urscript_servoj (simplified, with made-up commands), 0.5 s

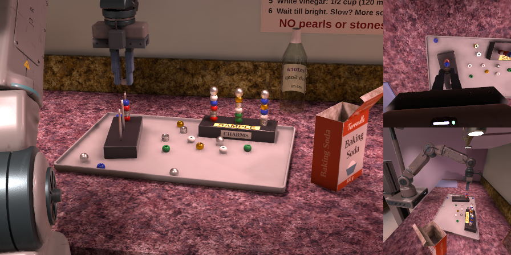R joints -16 42 -24 73 17 69 -11, 668 22 132, 0 0 -100, 4 -100 0, 15. Torso joints 544. Base. Camera -440 -298 494, 91 14 -39, 15 -99 -1
servoj([-0.2804, 0.7247, -0.4182, 1.2683, 0.2885, 1.2115, -0.1841])
rq_move(219)
set_torso([0.544])
set_base([0.000, 0.000, 0.0000])

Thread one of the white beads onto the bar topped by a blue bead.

servoj([-0.2783, 0.7468, -0.4080, 1.3016, 0.2956, 1.1562, -0.1900])
rq_move(231)
set_base([0.000, 0.000, -0.0003])
